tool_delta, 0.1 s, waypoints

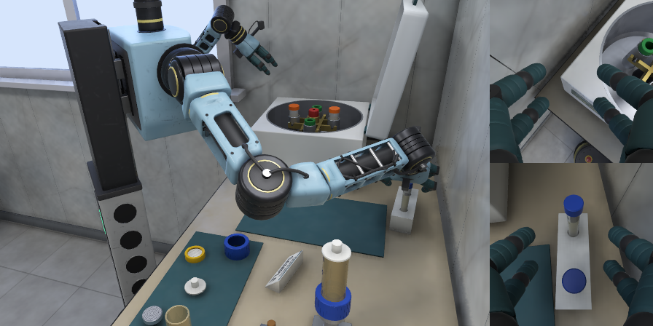R 375 480 823, 32 68 66, 90 0 -44, 65, tips 18 -40 131, 19 41 131, -19 41 131, -19 -43 131. L 61 312 1353, 63 74 22, 32 0 -95, 45, tips 19 31 131, 19 -31 132, -19 -31 131, -19 31 131. Base. Camera 602, -2 45 89, 100 5 0

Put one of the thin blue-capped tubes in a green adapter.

R550499488491482510499t500499500i500500500m500501500r500502500 L500500500501499500501t500500500i500499500m500500500r500501500 B500500500
